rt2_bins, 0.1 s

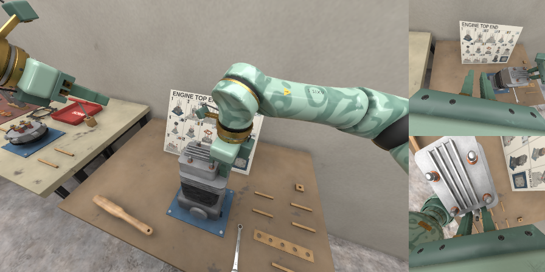R 421 -56 245, 3 1 -100, 87 -49 2, 20. L 492 236 405, 58 -40 -70, -57 -82 0, 15. Base. Head 0 41. Camera 182 0 566, 75 0 -66, 0 -100 0

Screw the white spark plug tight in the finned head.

0 128 128 128 128 128 131 208 128 128 128 128 128 128 220 128 128 128 128 128
